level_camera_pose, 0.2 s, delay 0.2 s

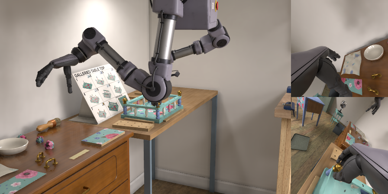R 61 496 1963, -1 100 2, -52 1 -86, 28, tips 15 25 125, 22 68 125, 5 68 125, -11 40 66, -27 38 59. L -346 288 1404, -21 93 -29, 96 26 13, 96, tips 15 12 123, 26 -105 124, 5 -106 125, -16 -106 122, -40 -102 103. Base. Camera 604, 0 23 97, 100 1 0
R515624741499600502448501414028t500500500i500500500m500500500r500500500l500500500 L413572601479593471596526513096t500500500i500500500m500500500r500500500l500500500 B500500500

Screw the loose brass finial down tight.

R515624741500600500527500404028m500501500
